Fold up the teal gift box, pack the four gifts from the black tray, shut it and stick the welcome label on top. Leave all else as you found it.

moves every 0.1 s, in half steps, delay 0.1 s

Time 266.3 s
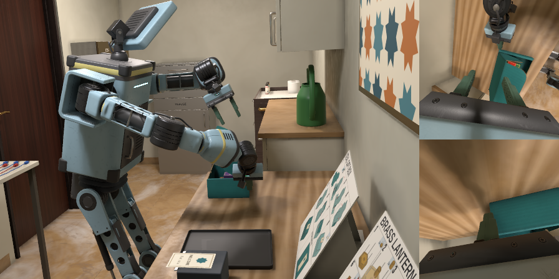C512 R533640670508579561401500513000e463569606 L517575683542591495410542512060e499541761

R509500536 L476538527
R493500527 L475540518
R482500512 L473542508
L468540504500500500500
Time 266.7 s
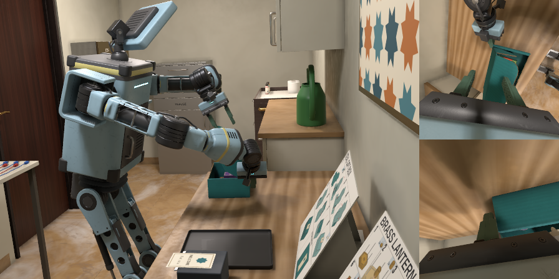C512 R536640675507579561401500511000e466570612 L512582688542591495410542511060e499546766

R496500500 L466538503
L465538505
L468540504
L470544505
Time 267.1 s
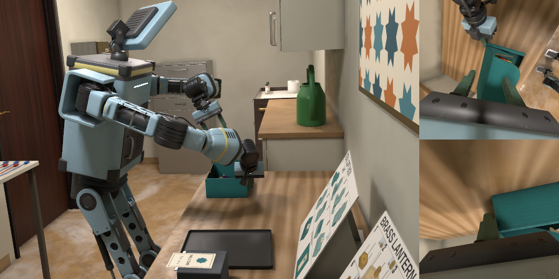C512 R533640676507579561401500512000e465569611 L504592689542591495410542510060e499551766

L472544504
L477548503
L482548501
L491550501e496520498
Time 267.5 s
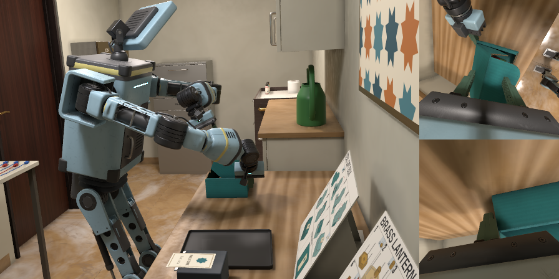C512 R533640676507579561401500512000e465569611 L499600690542591495410542510060e498557766

L500550500
L515548500
L527544498
L531544498
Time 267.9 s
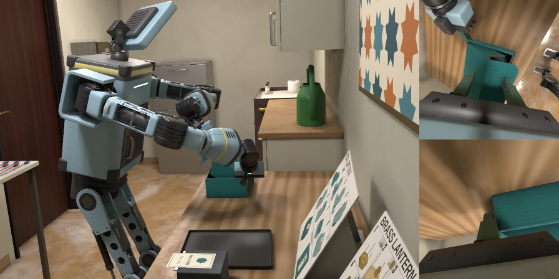C512 R533640676507579561401500512000e465569611 L498611690541591495410542511060e497562766

L529544497501500498503
R497502501 L520548500
L508548501
L504532502
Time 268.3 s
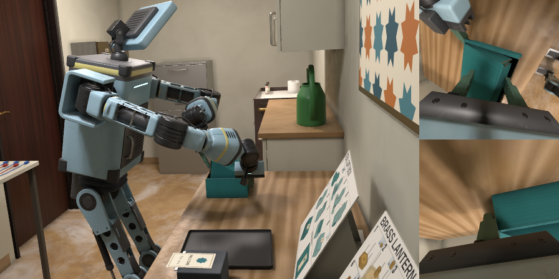C512 R534640676507579561401500512000e465569610 L502621689541591495410541511063e496566767

hold
hold
hold
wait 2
L487502505502500512500
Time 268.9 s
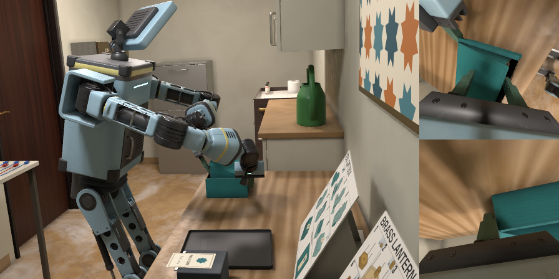C512 R534640676507579561401500512000e465569610 L502625689541591495410541511063e495568767

R496498494 L469504511504502528518
R487476458500502500500 L460510513505502535500
R480448420500504500500 L458518513505502535527
R459428413501504498500e455446401 L466528508505500530500
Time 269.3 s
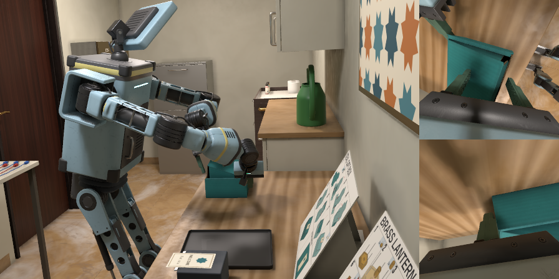C512 R532638673507579561401500512000e464568607 L497626691526596496404526513082e495569769

R440420427504504502536 L479536504504500521500e495514502
R433428433509510504500 L490532502502500512500
R437442428516518504500 L497514503500500504460
R440468416527528507500 L508474508499500502460
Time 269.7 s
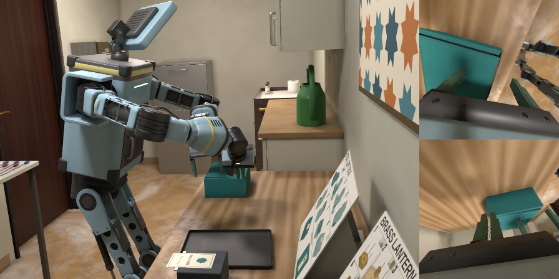C512 R521622656510577562401499517015e451557586 L492632692511599498402511514098e494572769

R445484405537538509500 L522434514498500504460
R447496399542544509500 L550434530498500506460
R450500398542548509500 L574456546494500508460
R450502397544548510500 L587468556493500510460
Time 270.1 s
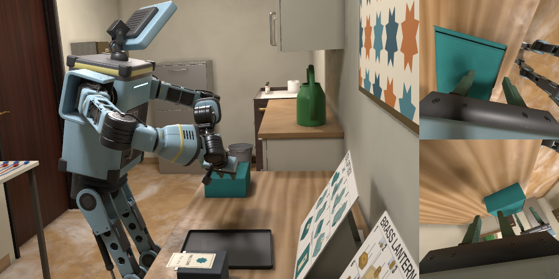C512 R509617636525562575410487541036e427559570 L497623695509600497401509514054e495567774

R449502394544548510500e394498473 L589466557493500510460
R450502392544548510500 L587468556494500508500
R451502390544548510500 L580470551494500508500
R451502390544548510500 L551482534
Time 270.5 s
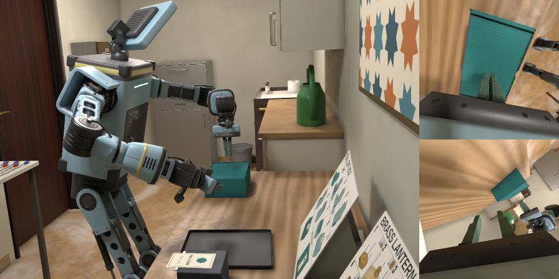C512 R500617616546543578427468561036e404559563 L513616706502600493401503514003e495562786

R450502388542550509500 L519494512499500502500
R450502388542550509500
R451502386543548507500
R450502388544548508500
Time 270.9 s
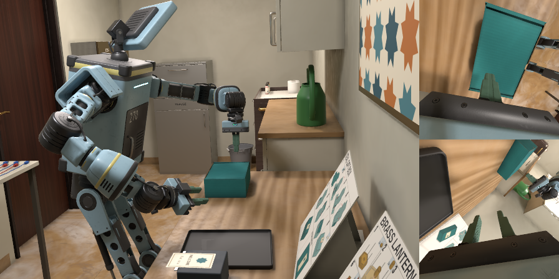C512 R488618589573522565458439568036e391555562 L522613712499600491401500514000e495561788

R449504385544550510500
R449504385542550509500
R447504384542548509500
R448506382542548509500
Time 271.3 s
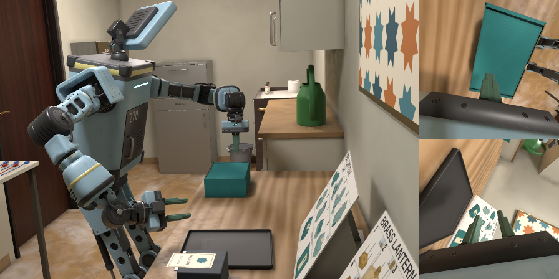C512 R477618564591511540486418555036e385551562 L522613712499600491401500514000e495561788

R448508382542550509500
R445508383542550509500
R443508383544548510500
R443510383544548510500
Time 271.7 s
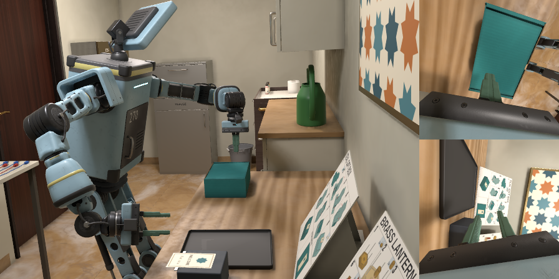C512 R465620538599510508507404528036e382549562 L522613712499600491401500514000e495561788

R446510391540546508500
R465508433526530506500
R490504478
R501502498
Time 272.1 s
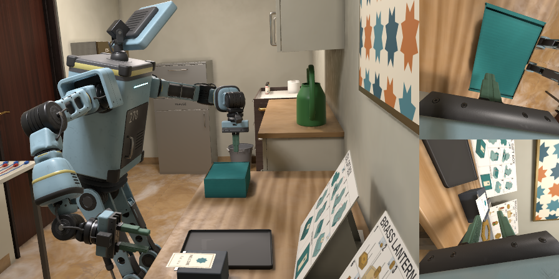C512 R455621517597517482517401498036e381547562 L522613712499600491401500514000e495561788

hold
R506506500500500500494
R529528493499498493500
R553550483498496488500
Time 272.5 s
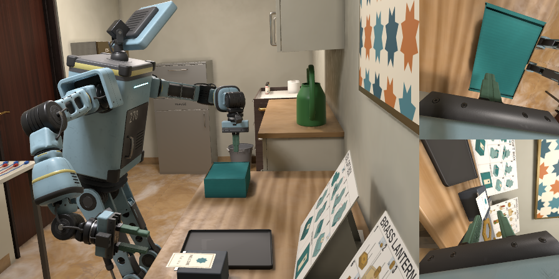C512 R455622517597517482517402497030e381547562 L522613712499600491401500514000e495561788

R557548483498498490500
R549528486499500493500
R541512491500500496500
R535506495499500497470
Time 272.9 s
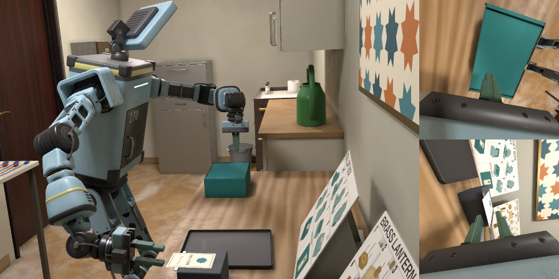C512 R466630513598510483510400498030e388564564 L522613712499600491401500514000e495561788

R521502496
L500500500
hold
R497498501
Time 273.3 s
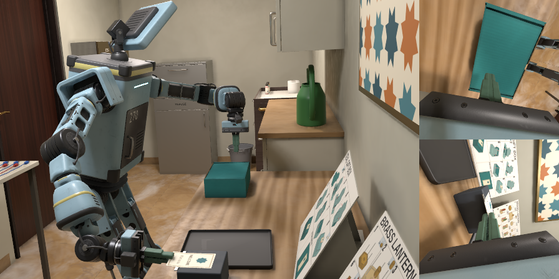C512 R471631513598509483509400499000e391568565 L522613712499600491401500514000e495561788

R484490502
R470482505
R458472506
R459468509
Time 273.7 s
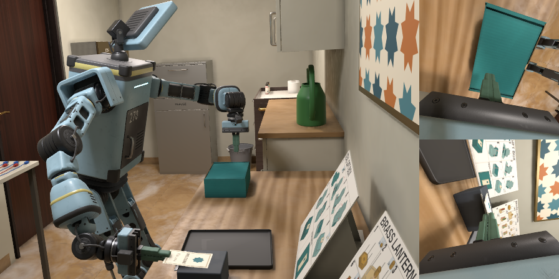C512 R467629513598509483509400499000e388565564 L522613712499600491401500514000e495561788

R468464519
R481464535
R505472565
R527482592
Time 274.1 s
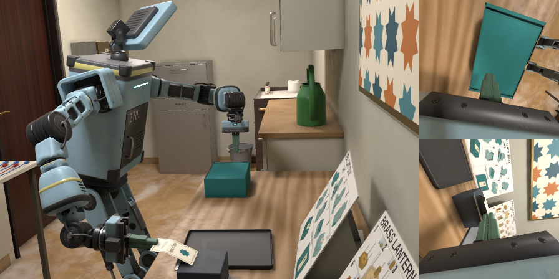C512 R461621517598509483509400499000e383553562 L522613712499600491401500514000e495561788

R541486608
R546488613
R549488614501498498500
R548488613
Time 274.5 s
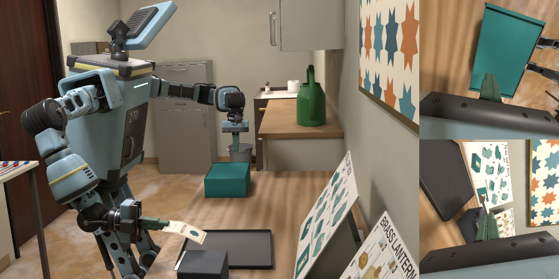C512 R468618539598509483509400499000e382545562 L522613712499600491401500514000e495561788

R547490615
R547490615
R549490614
R550490612
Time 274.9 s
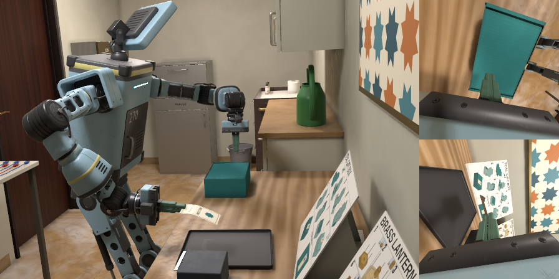C512 R478616564598509483509400498000e383547562 L522613712499600491401500514000e495561788

R550492612
R552494613e535566508
R555496612
R557496613
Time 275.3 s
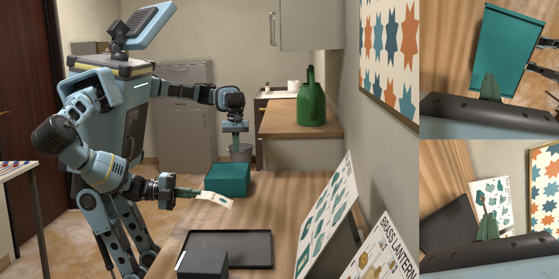C512 R489614588598509483509400498000e388559563 L522613712499600491401500514000e495561788

R555500610
R555500610499500497500
R553500611
R548500613
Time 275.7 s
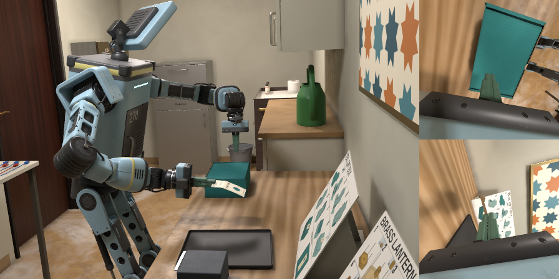C512 R501614612598509484508400499000e400578569 L522613712499600491401500514000e495561788

R538500616e575566560
R531500617e597540558
R524500619e614518559
R519502621e616510569
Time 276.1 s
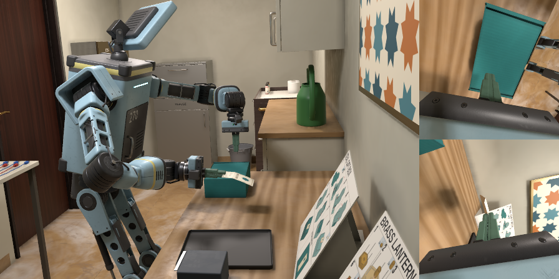C512 R509614637598508483508400498000e417592582 L522613712499600491401500514000e495561788

R513502623e609508581
R509502623e598508591
R501504622e582512600
R493506621e567514604
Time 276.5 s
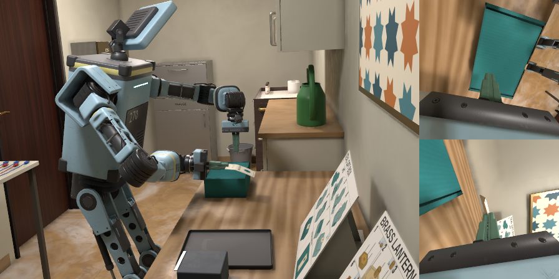C512 R512615663598509484508400499000e440595599 L522613712499600491401500514000e495561788

R480510620e548518607
R470512618e532520609
R463516614500498500500e519522610
R460516605e507520603
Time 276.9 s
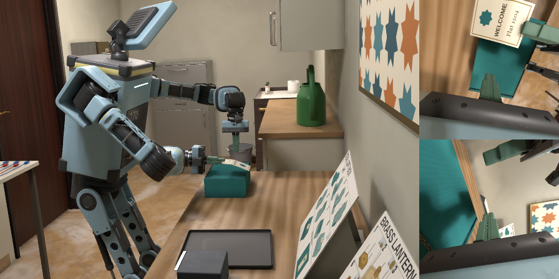C512 R508617689598509483509400499000e451598623 L522613712499600491401500514000e495561788

R472510566e501514565
hold
R500502500
hold
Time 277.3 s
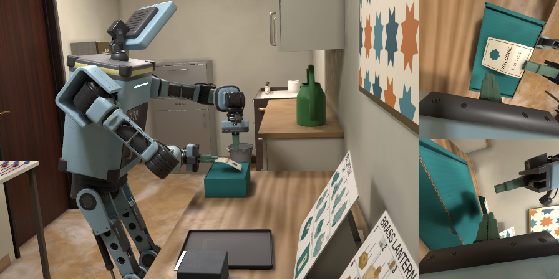C512 R503619704598509484509400499000e452601637 L522613712499600491401500514000e495561788

hold
hold
R497512497 L501520477501502498500
R493522495 L501538452499504497500
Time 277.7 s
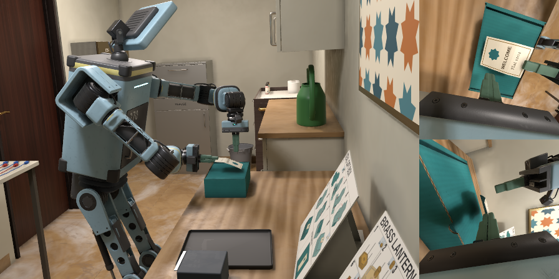C512 R503619704598509484509400499000e452601637 L522613712499600491401500514000e495561788

R490528493501502503500 L501546442500504496500
R490528498502502510500 L503544447500502496500
R491532501505500519500 L501548468
R491530501505500524500 L499554491
